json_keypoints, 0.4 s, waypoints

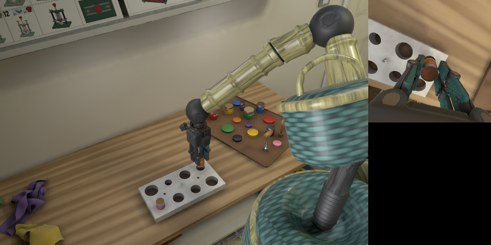R 599 69 93, 0 0 -100, 30 -95 0, 32. Camera -194 346 949, 75 -21 -63, -32 -94 -7
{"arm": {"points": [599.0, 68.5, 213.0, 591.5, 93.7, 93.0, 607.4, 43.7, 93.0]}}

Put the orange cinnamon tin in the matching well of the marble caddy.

{"arm": {"points": [598.4, 67.7, 208.5, 592.7, 88.8, 88.6, 605.6, 48.2, 88.4]}}
